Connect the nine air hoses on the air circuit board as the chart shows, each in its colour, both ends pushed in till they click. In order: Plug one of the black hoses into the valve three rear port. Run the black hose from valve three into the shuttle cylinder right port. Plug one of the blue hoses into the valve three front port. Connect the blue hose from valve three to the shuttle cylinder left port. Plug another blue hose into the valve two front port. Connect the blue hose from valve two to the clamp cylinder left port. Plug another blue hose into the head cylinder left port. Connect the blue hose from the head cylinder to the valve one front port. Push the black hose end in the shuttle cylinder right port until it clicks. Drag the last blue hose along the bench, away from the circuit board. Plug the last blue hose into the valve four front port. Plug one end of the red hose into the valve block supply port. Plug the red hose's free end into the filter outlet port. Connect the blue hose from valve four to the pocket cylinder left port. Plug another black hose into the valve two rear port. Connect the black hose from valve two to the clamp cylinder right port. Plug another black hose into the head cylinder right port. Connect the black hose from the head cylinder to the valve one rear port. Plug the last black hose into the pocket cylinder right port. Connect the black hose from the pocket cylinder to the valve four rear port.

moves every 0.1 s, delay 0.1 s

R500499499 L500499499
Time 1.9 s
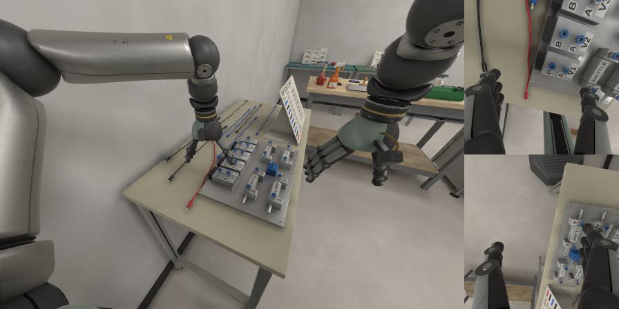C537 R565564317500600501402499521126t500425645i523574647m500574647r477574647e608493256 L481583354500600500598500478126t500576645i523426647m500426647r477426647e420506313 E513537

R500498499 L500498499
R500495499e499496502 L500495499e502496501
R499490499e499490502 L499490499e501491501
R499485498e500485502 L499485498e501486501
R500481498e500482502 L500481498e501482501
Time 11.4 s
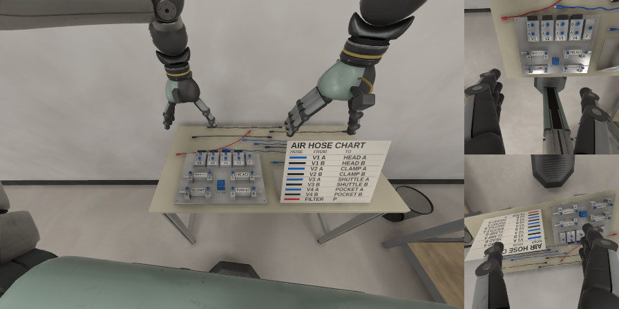C549 R553560326499600501400499509126t500425645i523574647m500574647r477574647e602489268 L466579353499600500600501490126t500576645i523426647m500426647r477426647e408502304 E506549

B517466524
B515470521
B511476517
B508483513
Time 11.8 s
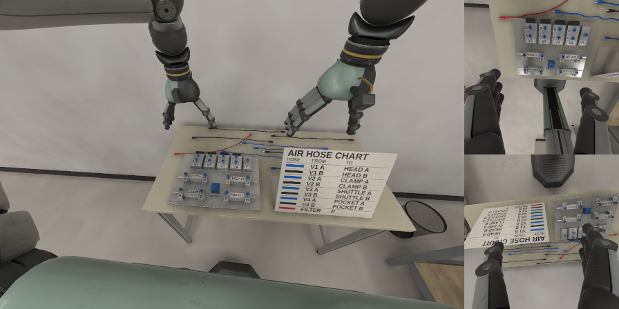C549 R553560326499600501400499509126t500425645i523574647m500574647r477574647e603489269 L466579353500600500600500490126t500576645i523426647m500426647r477426647e409502304 E506549

B505489508
hold
hold
hold
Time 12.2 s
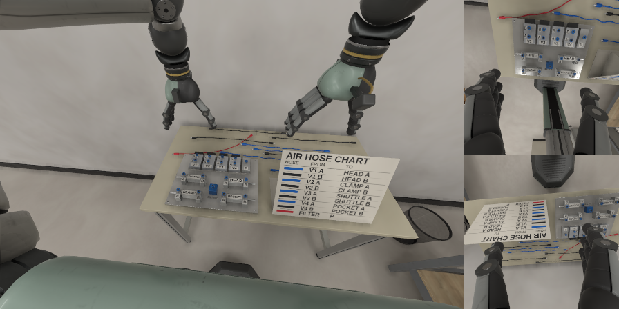C549 R553560326499600501400499509126t500425645i523574647m500574647r477574647e604489270 L466579353499600500600501490126t500576645i523426647m500426647r477426647e409502304 E506549

hold
hold
hold
hold
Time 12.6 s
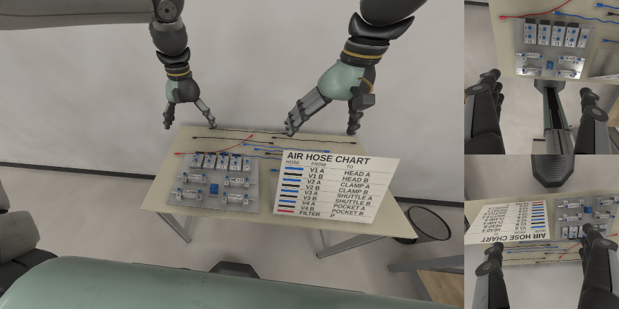C549 R554560326500600501400500509126t500425645i523574647m500574647r477574647e605489271 L466579353500600500600500490126t500576645i523426647m500426647r477426647e410502304 E506549

hold
hold
hold
B504501500
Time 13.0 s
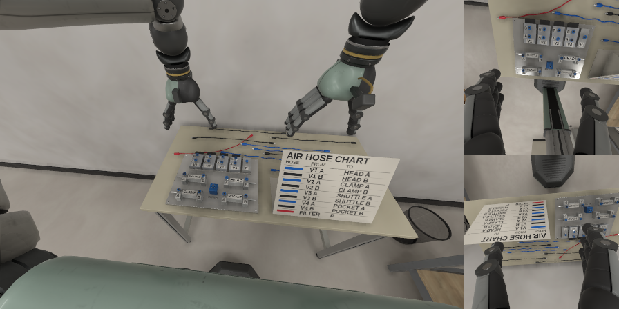C549 R554560326500600501400499509126t500425645i523574647m500574647r477574647e604489271 L466579353500600500600500490126t500576645i523426647m500426647r477426647e410502304 E506549

B512503500
B521505500
B530507499
B537509499
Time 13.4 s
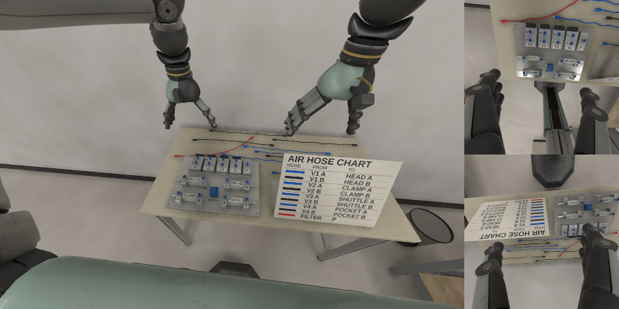C549 R554560327499600501400499509126t500425645i523574647m500574647r477574647e604489271 L466579354499600500600501490126t500576645i523426647m500426647r477426647e410502305 E506549

B543511499
B547512500
B550512500
B551512499
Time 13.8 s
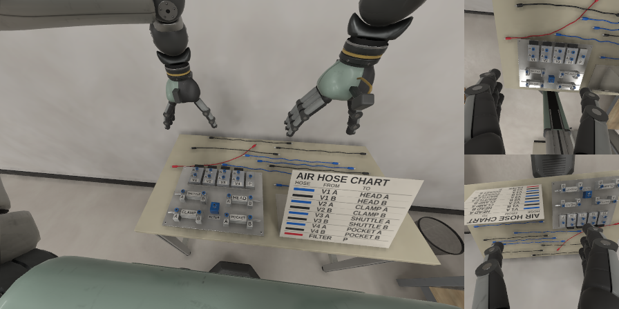C549 R554560327500600501400500509126t500425645i523574647m500574647r477574647e605489268 L466579353500600500600500490126t500576645i523426647m500426647r477426647e411502302 E506549

B550512499
B547512499
B542511500
B536509500
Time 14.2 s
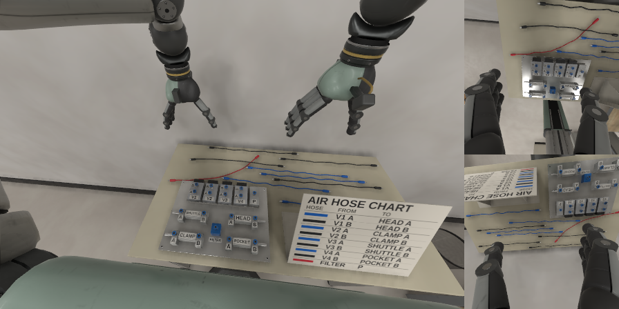C549 R554560326500600500400500509126t500425645i523574647m500574647r477574647e605489267 L466579353500600499600500490126t500576645i523426647m500426647r477426647e411502301 E506549

B529507500
B520505499
B511503500
hold
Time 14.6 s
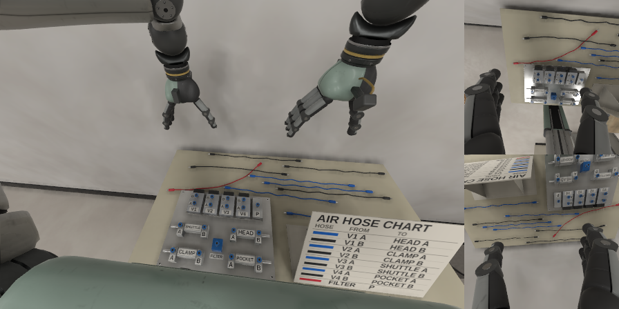C549 R554560326500600501400500509126t500425645i523574647m500574647r477574647e605488268 L466579352500600499600500490126t500576645i523426647m500426647r477426647e410501302 E506549

hold
hold
hold
R500501502
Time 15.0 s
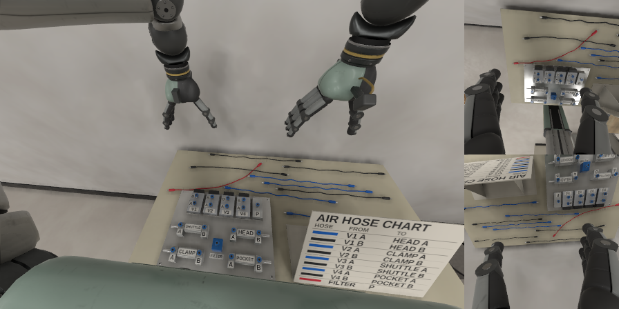C549 R553560326500600501400499509126t500425645i523574647m500574647r477574647e605489271 L466579353500600500600500490126t500576645i523426647m500426647r477426647e410502305 E506549

hold
hold
hold
hold
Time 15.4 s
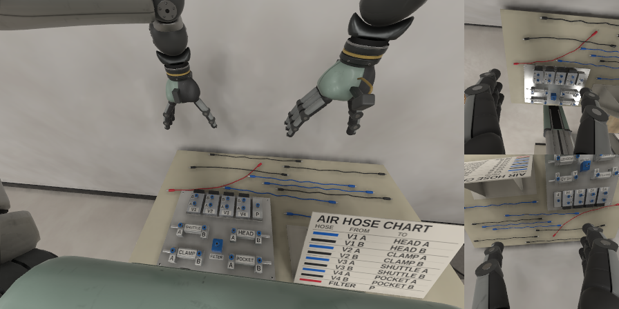C549 R554560326500600501400500509126t500425645i523574647m500574647r477574647e604489270 L466579353500600500600500490126t500576645i523426647m500426647r477426647e410502304 E506549

R500499498 L500499498i500499500r500499500
Li500492496r500492496
Li500483492r500483492
Li500481489r500481489
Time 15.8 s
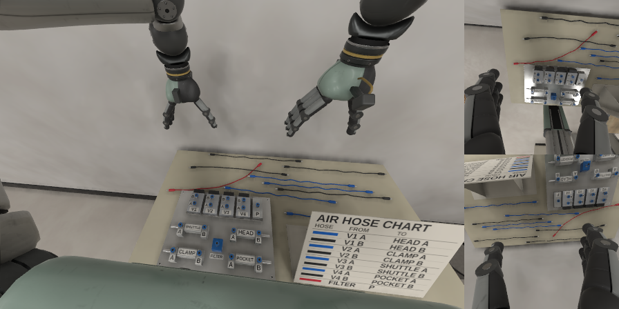C549 R554560327500600501400499509126t500425645i523574647m500574647r477574647e604489271 L466579353500600500600500490126t500576645i523422645m500426647r477422645e410502305 E506549

hold
Li500491493r500491493
hold
Li500492494r500492494
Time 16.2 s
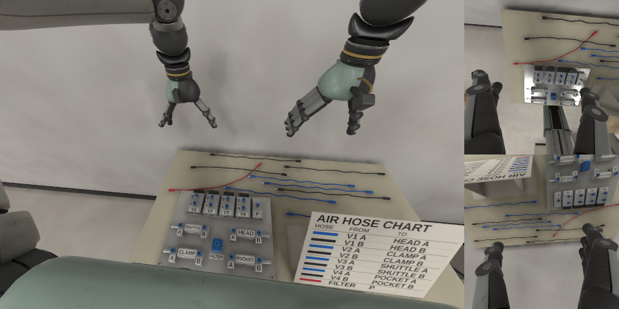C549 R554560327500600501400500509126t500425645i523574647m500574647r477574647e604489271 L466579353500600500600500490126t500576645i523408638m500426647r477408638e410502304 E506549

hold
Ri500502499r500502499
Ri500509496r500509496 Li500496496r500496496
Ri500514493r500514493 Li500496496r500496496
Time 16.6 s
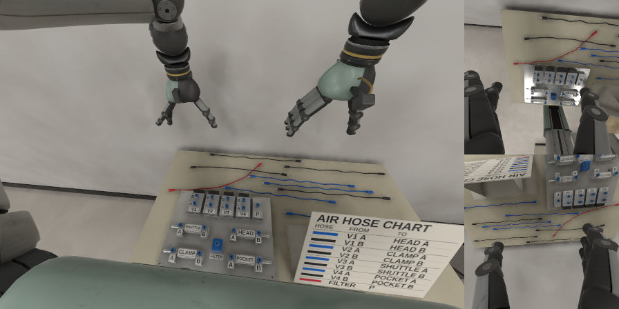C549 R554560327500600501400499509126t500425645i523574646m500574647r477574646e604489271 L466579353500600500600500490126t500576645i523401633m500426647r477401633e410502304 E506549

Ri500522487r500522487
Ri500516490r500516490
Ri500513491r500513491
Ri500508494r500508494
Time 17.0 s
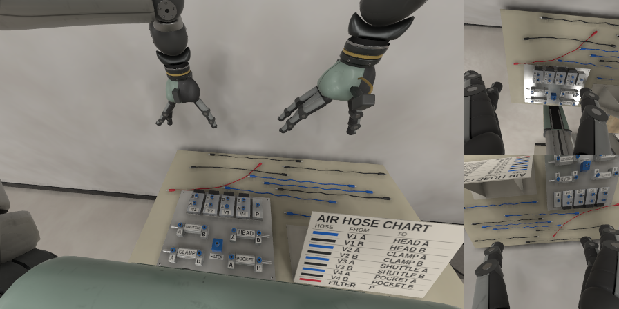C549 R554560327500600501400500509126t500424645i523595635m500574647r477595635e604489271 L466579353500600500600500490126t500576645i523402633m500426647r477402633e410502304 E506549

Ri500506495r500506495
Ri500504496r500504496
R500500500500501501500t500503500m500497500 L499502499500498500500t500497500m500503500
R500499503500502504500t500507500i500502499m500494500r500502499e504502500 L498506501500495500500t500494500m500507500e501502502
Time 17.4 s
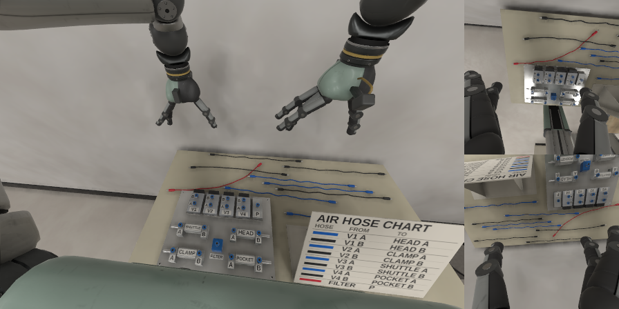C549 R554560327499600501400499509126t500424645i523601630m500574647r477601630e604489271 L466579353500600500600500491126t500575645i523402633m500426647r477402633e410502304 E506549

R499499507500505509500t500510500m500491500e509504496 L496514504499490499500t500491500m500510500e500502502
R498499512500509515500t500511500m500490500e516509494 L494523507498483498500t500489500m500510500e499505503
R498499516500512519500t500510500m500489500e523518497 L492531509498478498500t500490500m500510500e496514507
R499499519499514521500t500508500m500489500e528526500 L490535510498475498500t500492500m500511500
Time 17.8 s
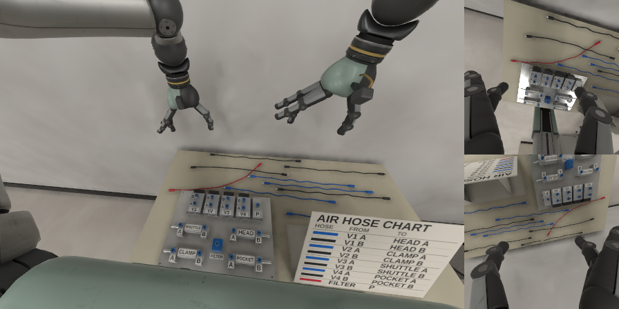C549 R553560331483599501403483519110t500435645i523603629m500563647r477603629e609491269 L464587356502600498599499510110t500565645i523402633m500437647r477402633e410503305 E506549

R498500520498516522500t500506499m500489499 L489538511498473499500t500494500m500511500
R497500520498517522500t500505499m500489499 L489538512498472499500t500494500m500511500
R497500518497518521500t500506500m500489500 L489538511498472500500t500494499m500511499
R498499516496519520500t500507500m500489500 L488537510498472501500t500493499m500511494
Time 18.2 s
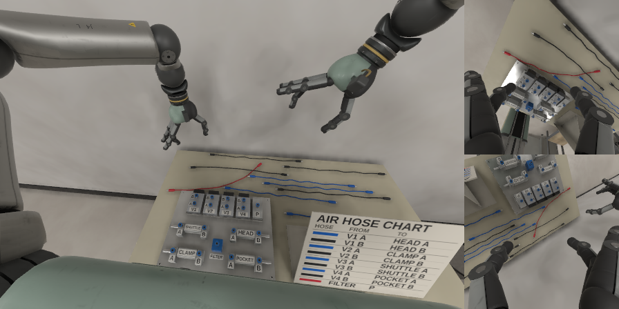C549 R551560340453588505421456542090t500442645i523602629m500550646r477602629e621504268 L460604361505600495587498549090t500558646i523402633m500450647r477402633e406513310 E506549

R497499516496520519500t500509500m500489500 L488538510498471501500t500492499m500512490
R497499516496520518500t500509500m500488500 L489538511499471501500t500491500m500511487
R497499515496519517500t500509500m500488500 L489539512499471502500t500491498m500510489
R497499514495518516500t500509500m500488500 L489539512498472503500t500491495m500510493
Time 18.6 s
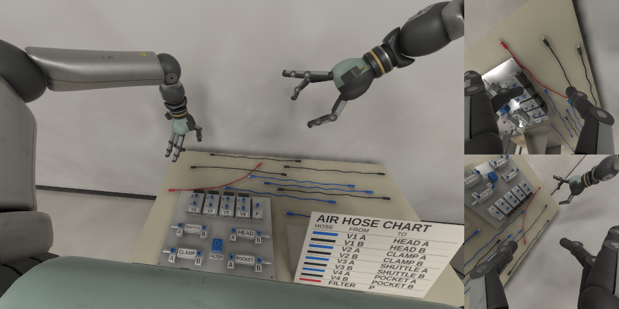C549 R550559348434573517452442565069t500451645i523602629m500537646r477602629e631518267 L455621366505600494558502582066t500550645i523402633m500465636r477402633e405525314 E506549

R497500511496515513500t500509500m500488500 L489538511499472503500t500491491m500510497
R498500507497511509500t500509500m500495500 L489538511499472504500t500491489m500510499
R498499503499506506500t500509500m500495500 L489537510499473504500t500490488m500506500
Rt500510500 L490538509500475504500t500490491m500505499
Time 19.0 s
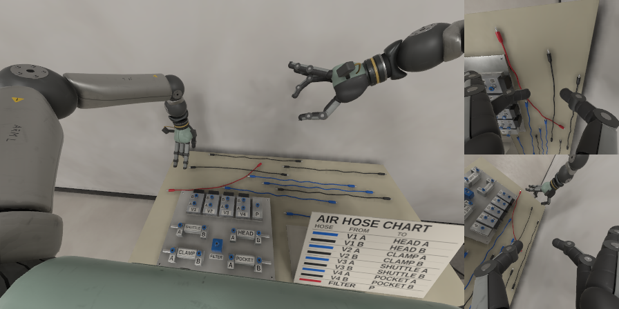C549 R549559353427563526476440576048t500460645i523602629m500526646r477602629e635527264 L451638371503600493519507598043t500537636i523402633m500477631r477402633e408536319 E506549

Rt500512499 L492537507500480503500t500491495m500503500
Rt500509500m500499500 L495535504500488502500t500493499e513521507
Rt500506498i500499501m500489497r500499501 L497529502501494501500t500494500
Rt500501500i500500499m500499500r500500499 L499520500501497501500t500493501m500501500
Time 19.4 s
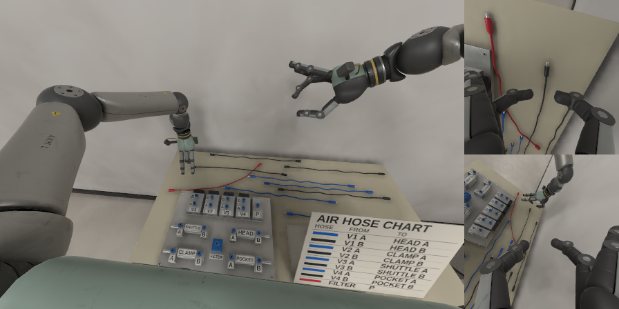C549 R549559353426561527477439576035t500471645i523602629m500523646r477602629e636528264 L448654374501600492493508599030t500528629i523402633m500480631r477402633e412547322 E506549

Rt500503500 L499511499t500495500
Rt500503500i500501499m500499500r500501499 Lt500496500
Rt500511497i500499501m500486495r500499501 Lt500500499m500503499
R499499499t500501500i500503497m500502500r500503497 L500499499t500498498i500498498m500506497r500498498
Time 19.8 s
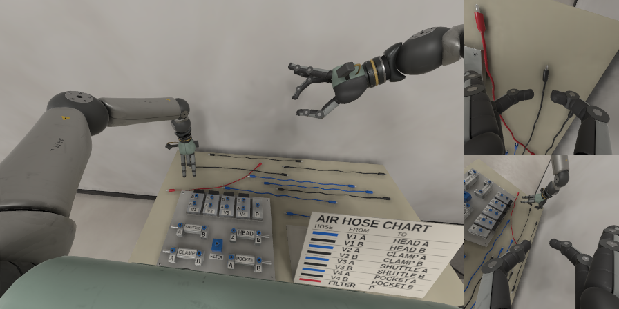C549 R549559353426561527477439576029t500474645i523599632m500520646r477599632e636528264 L448659375500600493491507599024t500522629i523402633m500481631r477402633e414551322 E506549

Rt500500501i500504497r500504497 Lt500498500i500496496m500499500r500496496
Rm500510503 Li500498498m500498501r500498498
Rt500499501 Li500495495r500495495
R498499498 L499498498
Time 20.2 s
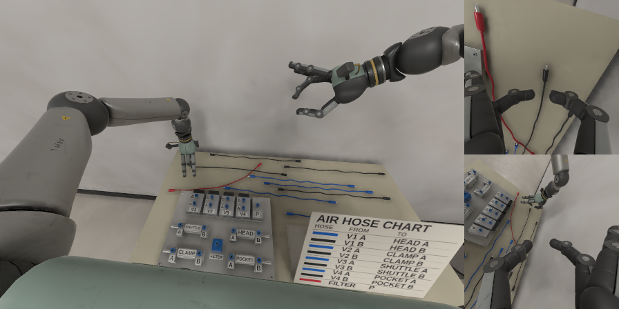C549 R549559354426561527477439576029t500475645i523602630m500522646r477602630e636528264 L448659375500600493491507599021t500521629i523403634m500482630r477403634e414551322 E506549

L499498497
hold
R499499498
hold
L500500499
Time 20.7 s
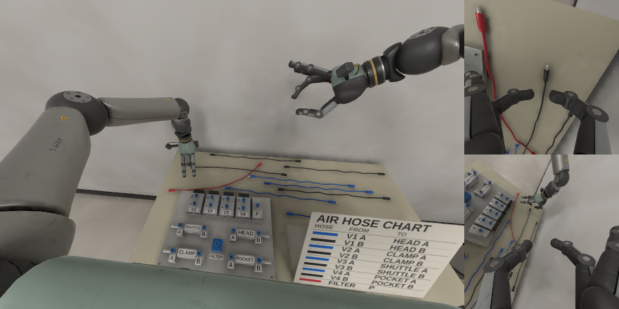C549 R548559353426561527477439576030t500475645i523603629m500523646r477603629e636528264 L448658374500600493492507599022t500521629i523402633m500481631r477402633e413550322 E506549

L499504499
L497509500500501500500
L495517500
L495523501500501500500
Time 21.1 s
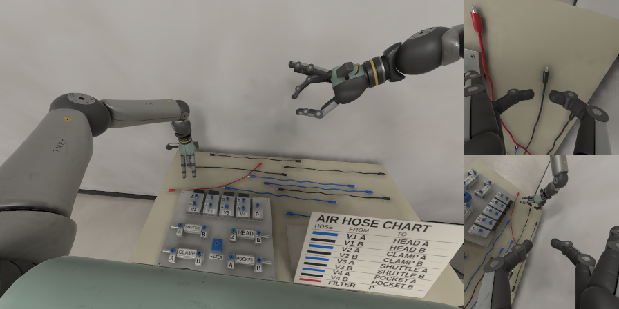C549 R548559353426561527477439576030t500475645i523603629m500523646r477603629e636528264 L447661375500600493492507599022t500521629i523402633m500481631r477402633e414552323 E506549

L495525500500501500500
L496522500
L497517499
L498514499
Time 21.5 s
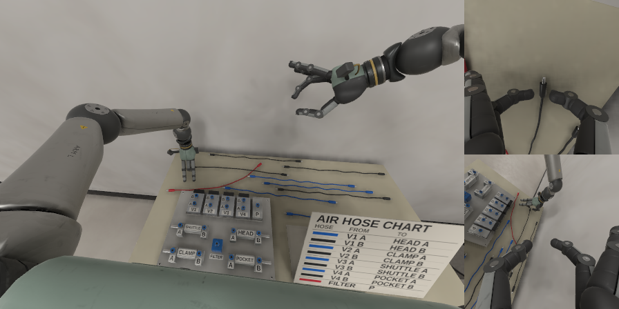C549 R548559353426561527477439576030t500475645i523603629m500523646r477603629e636528264 L446672375500600492493508599022t500521629i523402633m500481631r477402633e417558323 E506549

L500510499
L500506499t500498500m500502500
L500503499t500495500m500505500
Lt500495500
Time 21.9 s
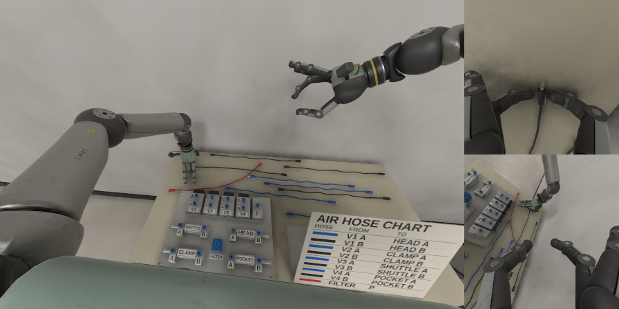C549 R548559353426561527477439576030t500475645i523603629m500523646r477603629e636528264 L445675376500600493493507600020t500520629i523402633m500482631r477402633e418562323 E506549

Lm500505500
R499499499 Lt500497501m500505500
Lm500505500
Lt500500501m500501500
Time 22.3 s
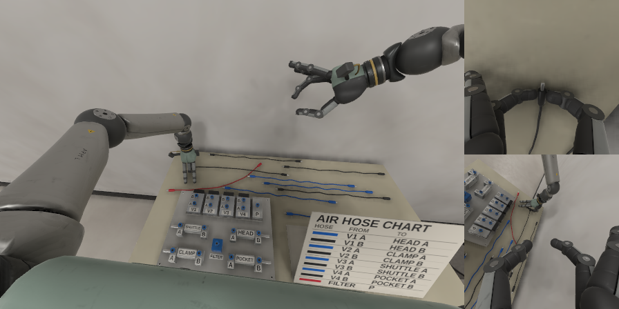C549 R548559353426561527477439576030t500475645i523603629m500523646r477603629e636528264 L446676376500600493493507600010t500515629i523402633m500487631r477402633e418562323 E506549

L499502497t500497498i500496497m500508495r500496497
Lt500491494i500499499m500517488r500499499
Lt500487491i500503502m500524482r500503502
Li500507505m500521485r500507505
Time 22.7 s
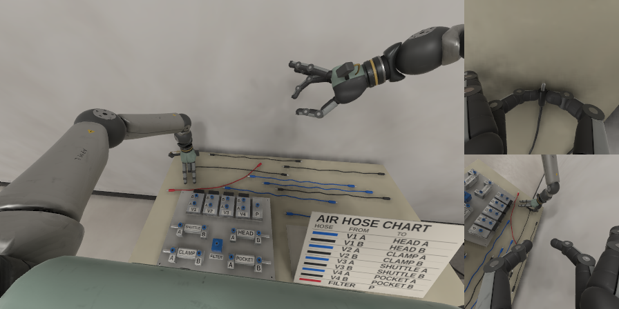C549 R548559353426561527477439576030t500475645i523603629m500523646r477603629e636528264 L445676376500600493493507600006t500514627i523401632m500490629r477401632e418562323 E506549

Lt500486492i500506505m500522486r500506505
Li500507505r500507505
Li500507504r500507504
Li500506504r500506504
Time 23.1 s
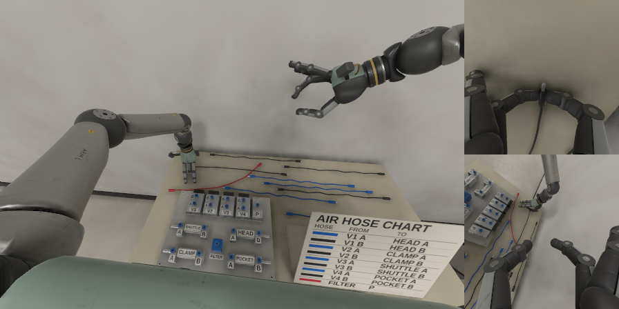C549 R548559353426561527477439576030t500475645i523603629m500523646r477603629e636528264 L445676376500600493493507600005t500514627i523408638m500491629r477407637e418562323 E506549

Li500507504r500507504
hold
hold
L499499500t500486491i500507504r500507504
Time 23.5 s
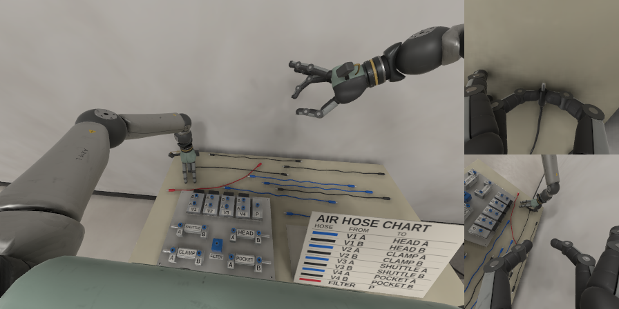C549 R548559353426561527477439576030t500475645i523603629m500523646r477603629e636528264 L446676375500600492493508599005t500514628i523411639m500491629r477410639e419562324 E506549

L499497500
L499492498
L499486496i500506503r500507504
L499478491i500505502r500506503
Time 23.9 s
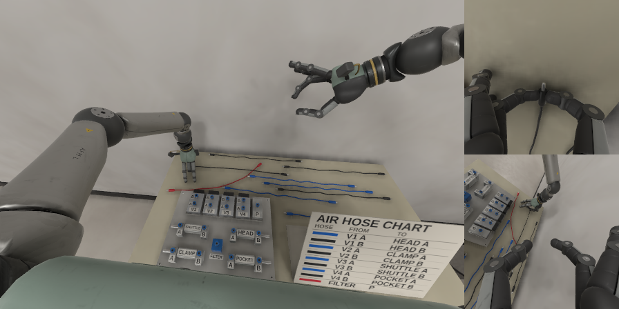C549 R548559353426561527477439576030t500475645i523603629m500523646r477603629e636528264 L445674375500600492493508599005t500514628i523416642m500491629r477416642e418561323 E506549

L499471487501500500500
L503466486503500502500i500504502r500503501
L511463488505499505500
L522461492508497508500e507475502
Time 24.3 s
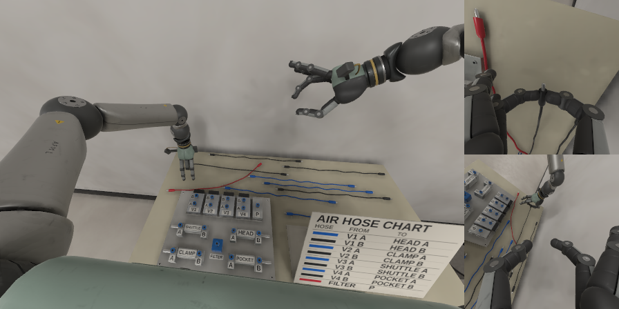C549 R548559353426561527477439576030t500475645i523603629m500523646r477603629e636528264 L447661370498600496493504600005t500514628i523421645m500491629r477421645e410553321 E506549

Re498496501 L532459496512495511500e522473507
L539459499517495513500
L542459501521495512500
L541461501523496510500e547470506
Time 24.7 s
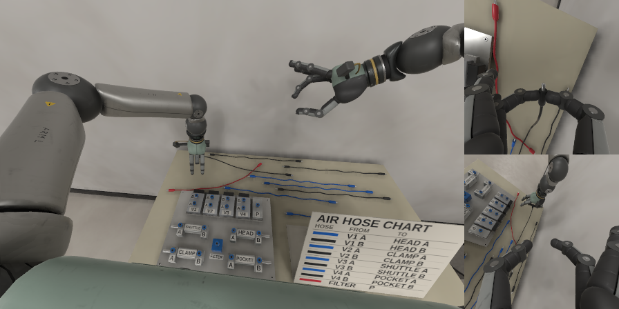C549 R548559353426561527477439576030t500475645i523603629m500523646r477603629e636527263 L460644370481597516487481597005t500514628i523423645m500491629r477422645e416541322 E506549

L541461502525498507500e554462502
L538463501526499504500e552463497
L536464500526500501500e551466492
L534465501526502498500e546473490
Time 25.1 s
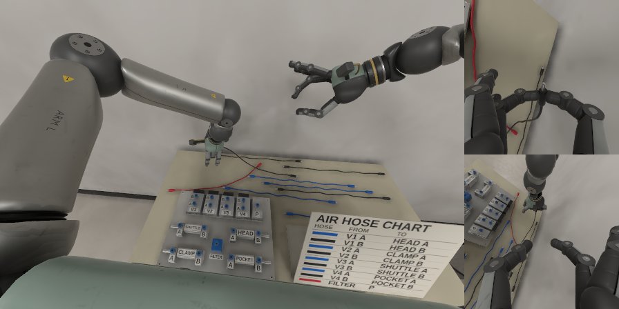C549 R548559353426561527477439576030t500475645i523603629m500523646r477603629e636527263 L477627372472582550488446583005t500514628i523423645m500491629r477422645e436526323 E506549

L534465501526505496500e545474486
L533467501525507493500e539480486
L533467501525508491500e537482485
L532467501524510490500e534484484
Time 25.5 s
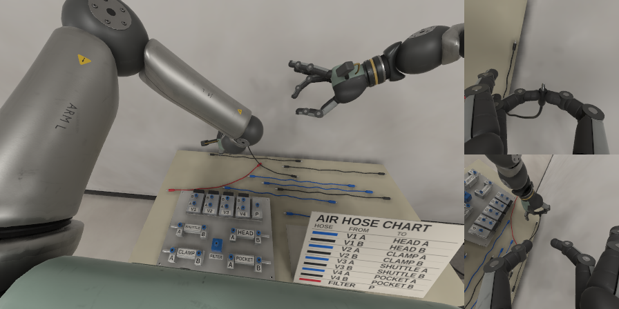C549 R548559353426561527477439576030t500475645i523603629m500523646r477603629e635527264 L492612373483559579488419558005t500513628i523423645m500491630r477422645e455514318 E506549

L531468501522512489500e525489487
L527472501518513488500e513495493
L522475501515512489500e502501500
L515482501511509492500e497504504
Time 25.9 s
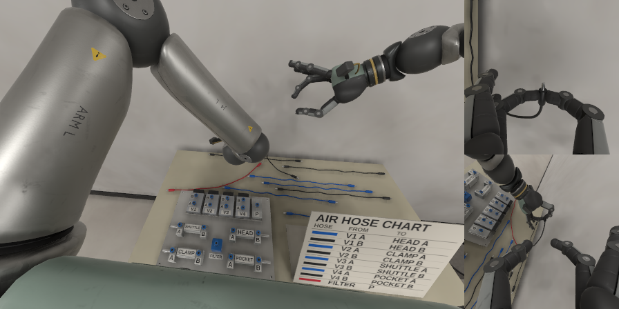C549 R548559354426561527477439576030t500475645i523603629m500523646r477603629e635527264 L505600375503537593482409537005t500513628i523423645m500491630r477422645e466509313 E506549

L509489500507506495500
L504494500504503497500
L501498498
hold
